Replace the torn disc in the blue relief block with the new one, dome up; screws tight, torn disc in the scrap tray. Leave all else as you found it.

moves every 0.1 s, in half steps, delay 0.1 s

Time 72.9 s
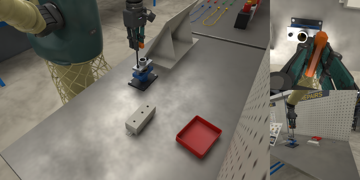C542 R494593424499600501423500436017e390517368

R501506502500514500500
R500508500
R498512501
R499512503
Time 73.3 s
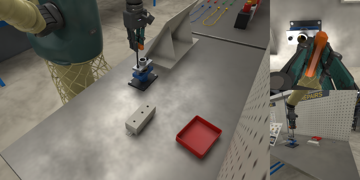C542 R494594425499600501418500443017e390516369

hold
hold
R500506500500468500500
R500506500500436500500e503526486
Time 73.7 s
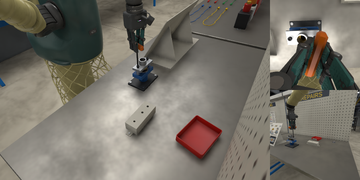C542 R494595425499600501419499441017e390516369

R499506498500422500500
R502506499501420502500e505534482
R502506499500418500500
R500506500500422500500
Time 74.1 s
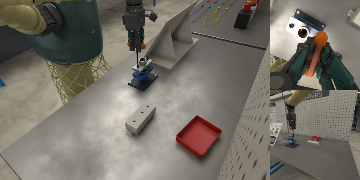C542 R494595425498600501464500407017e391521366

R500506500500450500500
R500506500500480500500
hold
hold
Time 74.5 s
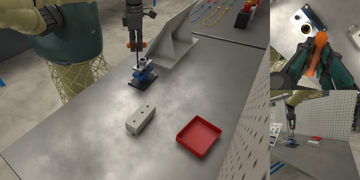C542 R494595425499600501494501400017e391524364

R500494500500508500500e499504498
R500482496500514500500
R498470471500510500500
R495468441500506500500
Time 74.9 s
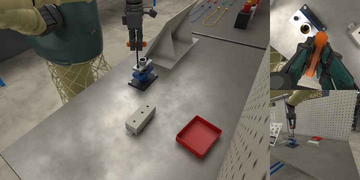C542 R494593423499600501488501401017e391524364

R491494408500514500500
R490524385500524500500e451534479
R490538378498530501500e453542476
R490542378498532501500e458540480
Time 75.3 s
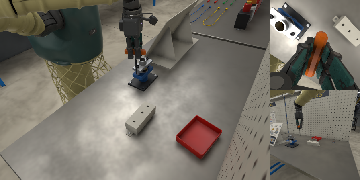C542 R493594402499600502475501403017e381528361

R489542381497532499500e461534485
R488542379497532499500e465534487
R488542379497532499500e472528490
R490542385498530501500e477526491
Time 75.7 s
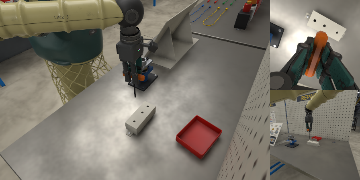C542 R490603376499600502453501412017e373536357

R493542412498524501500e487526492
R496538443497516499500
R498530475
R498520494
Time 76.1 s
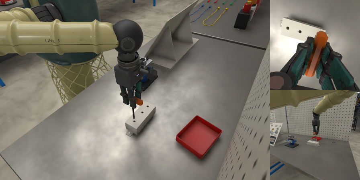C542 R489612359499600501440500420017e370542356

R501510502
hold
hold
hold
hold
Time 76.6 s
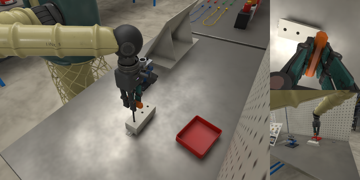C542 R489614359499600501440500420017e370543355

hold
R501498502
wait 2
R501500502
R501502502
R501508502
R499512503
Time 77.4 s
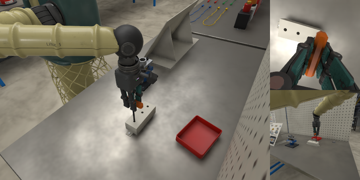C542 R489614359499600501440500420017e370543355

R499510503
hold
hold
hold
R501504502
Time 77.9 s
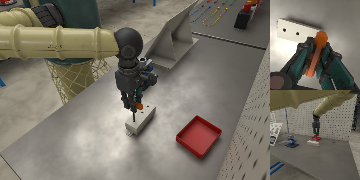C542 R489616359499600501440500420017e370543355

R501514502
R500526500
R500534500
R501530502
